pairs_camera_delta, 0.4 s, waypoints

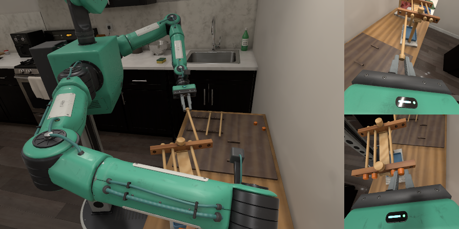R 117 201 514, -2 25 97, 99 -11 4, 17. L 71 -29 972, 12 88 -46, -99 11 -4, 17. Base. Camera 1504, -8 -86 -51

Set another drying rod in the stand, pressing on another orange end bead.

R: position x=+0 y=-1 z=+2 rotation rx=-0.1 ry=+0.0 rz=+0.0 grip=-17 | L: position x=+1 y=+0 z=+0 grip=-17 | base forward=+0 left=+0 turn_left=+0.0
